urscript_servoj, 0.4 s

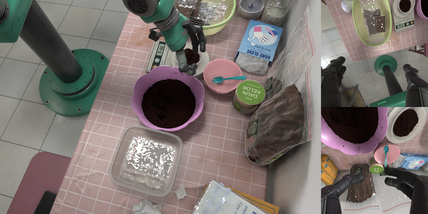R joints 12 15 5 19 -6 10 -93, 803 -435 203, 50 -12 -86, 22 97 -1, 40, tips 0 -29 129, 12 28 131, -12 28 131. L joints -21 12 -1 12 1 32 82, 629 -21 364, 0 0 -100, -49 -87 0, 126, tips 0 75 145, 12 -74 147, -12 -74 147. Camera 767 -815 747, -10 40 -91, 99 6 -8
servoj([0.2116, 0.2573, 0.0787, 0.3289, -0.1095, 0.1715, -1.6204]) # right
rq_move(174) # right
set_thumb([0.000, -0.029, 0.129]) # right
set_index([0.012, 0.028, 0.131]) # right
set_middle([-0.012, 0.028, 0.131]) # right
servoj([-0.3708, 0.2119, -0.0095, 0.2120, 0.0157, 0.5527, 1.4388]) # left
rq_move(0) # left
set_thumb([0.000, 0.075, 0.145]) # left
set_index([0.012, -0.074, 0.147]) # left
set_middle([-0.012, -0.074, 0.147]) # left

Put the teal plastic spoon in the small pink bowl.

halt
